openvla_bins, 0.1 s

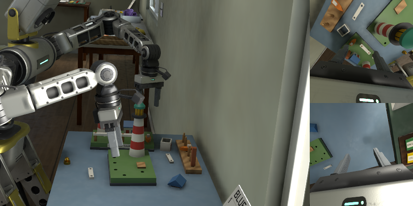R -103 119 1298, 15 95 27, -4 28 -96, 70. L -28 6 1877, -6 96 27, -80 11 -59, 74. Base. Camera 728, 6 -96 -28

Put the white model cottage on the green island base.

128 128 128 128 128 128 162 134 137 135 132 114 126 173 128 128 128
